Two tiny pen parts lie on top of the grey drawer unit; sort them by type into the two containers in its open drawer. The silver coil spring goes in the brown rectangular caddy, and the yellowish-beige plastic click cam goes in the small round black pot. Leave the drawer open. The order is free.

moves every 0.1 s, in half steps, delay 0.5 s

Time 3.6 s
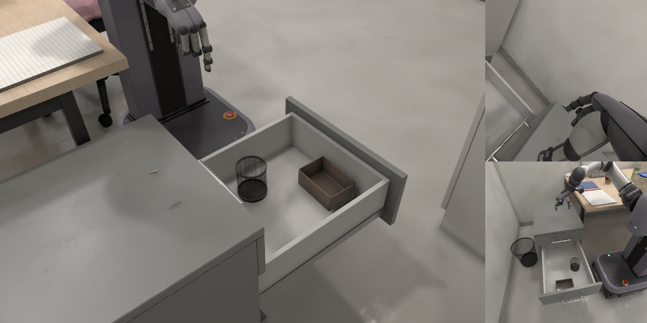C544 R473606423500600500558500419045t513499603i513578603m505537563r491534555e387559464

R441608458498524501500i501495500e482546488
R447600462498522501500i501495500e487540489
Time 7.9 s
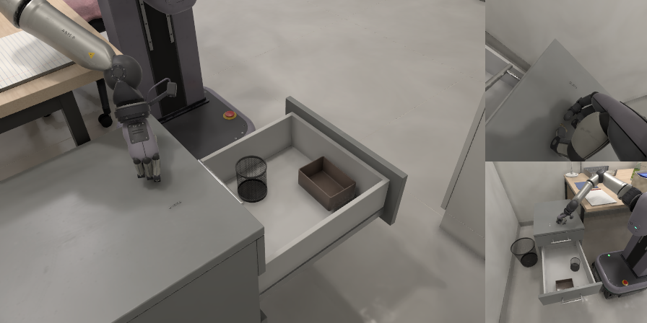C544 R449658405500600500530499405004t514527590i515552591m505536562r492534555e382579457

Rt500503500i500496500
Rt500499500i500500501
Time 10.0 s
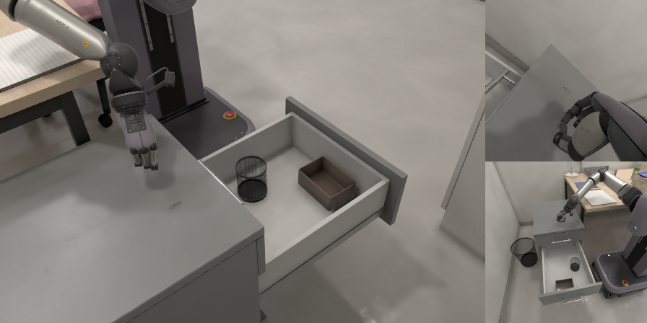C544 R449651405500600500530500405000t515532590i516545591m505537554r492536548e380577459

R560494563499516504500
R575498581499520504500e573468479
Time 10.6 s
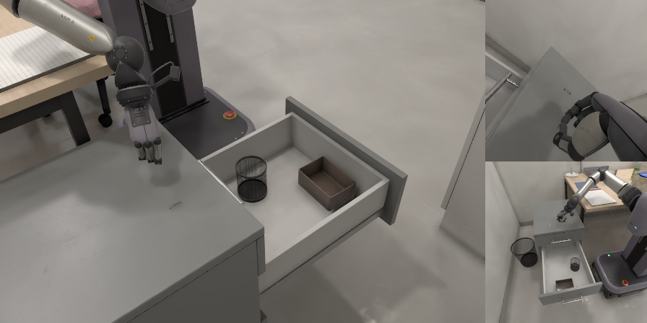C544 R452650408499600500527500404000t515532590i516545591m505538554r492536548e382576459

R588578599500530506500
R580598591499530504500
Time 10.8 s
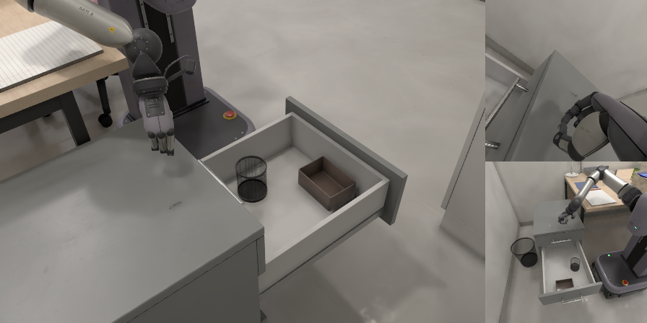C544 R458650414498600500521500402000t515532590i516545591m505538554r492536548e387573457

R569614581499528504500e649576500
R558624572497528505500e636594507
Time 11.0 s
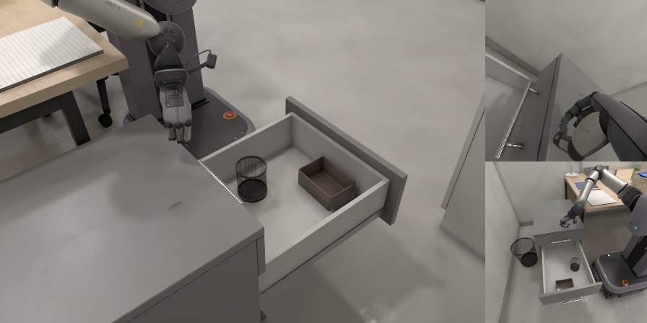C544 R466652423497600499514500401000t515532590i516545591m505538554r492536548e396570455

R552630565497526505500e622608515
R546632558497524505500t500503499i501496498
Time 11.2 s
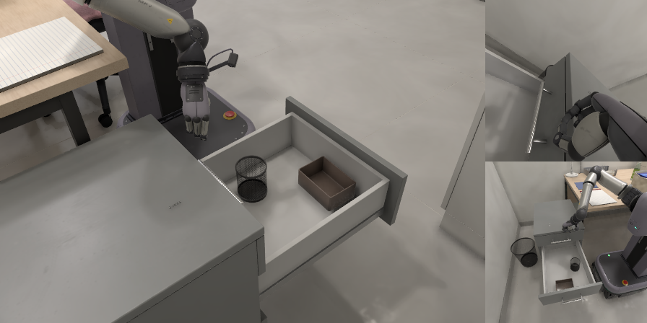C544 R473656431494600499506499400000t515532590i516545591m505538554r492536548e408569453

R541626553499520502500
R536616549499514502500
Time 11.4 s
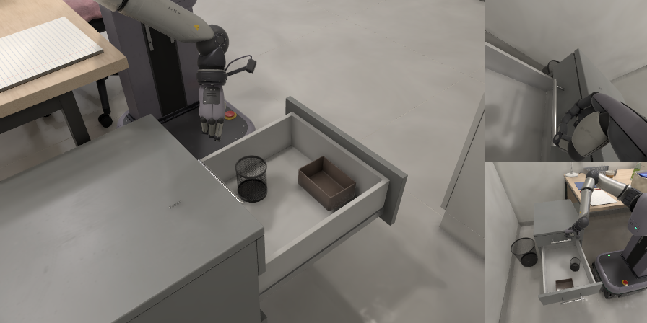C544 R479664438493600499498499400000t515532590i516545592m505538554r492536548e421572452

R528600542500510500500
R524584535500506500500e544576532
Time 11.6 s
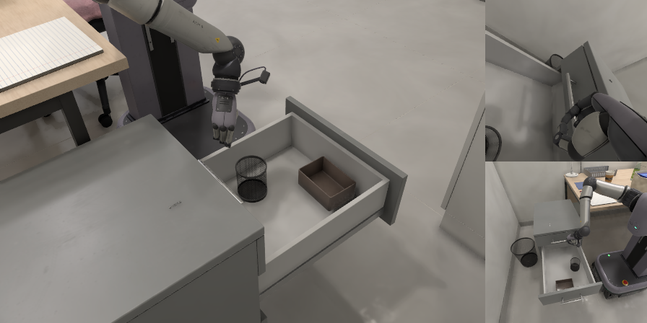C544 R484674443491600499490498401000t515532590i516545592m505538554r492536548e433579452

R518566528e525562524
R514550523
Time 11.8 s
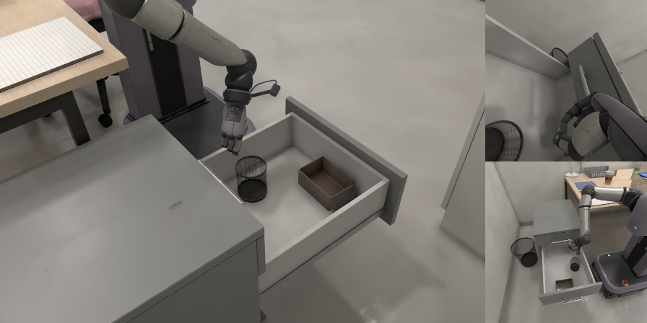C544 R488685447489599499483498401000t515532590i516545592m505538554r492536548e442588454

R510530514
R504516509
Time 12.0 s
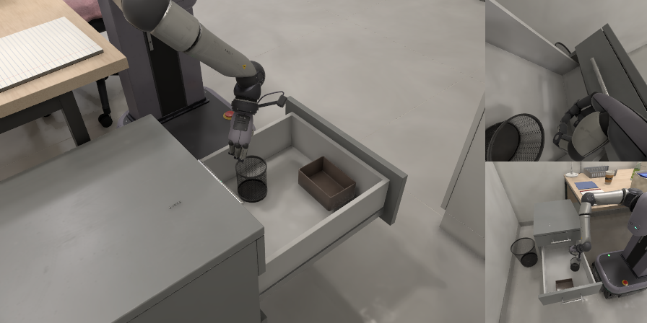C544 R490694451489599500479497402000t515532590i516544592m505538554r492536548e449596457

hold
hold
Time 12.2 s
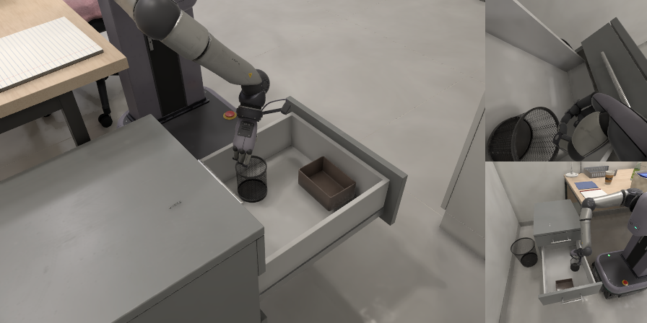C544 R492701454488599500478497403000t515532590i516544592m505538554r492536548e453602459

hold
Rt500502499i500497498
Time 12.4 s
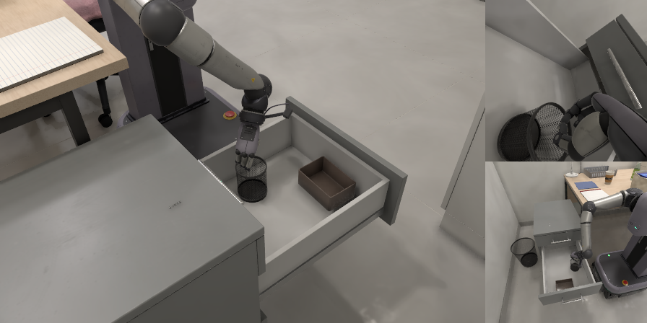C544 R493705455488599500477497403000t515532590i516544592m505538554r492536548e454606461

R500496500t500501500i500499500
Rt500499500i500501500
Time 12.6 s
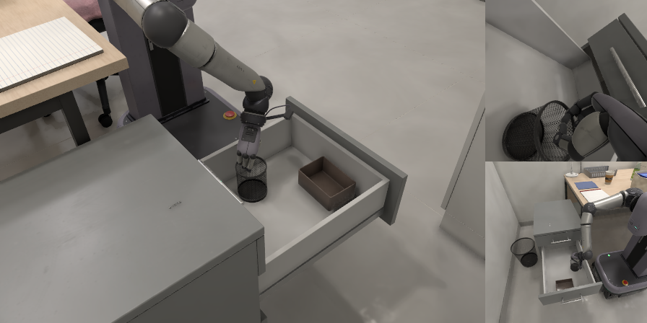C544 R494706456489599500477497403000t515532590i516544592m505538554r492536548e455608462

Rt500498500i500502500
Rt500496500i500504500
Rt500494500i499508500m500499503r500499503
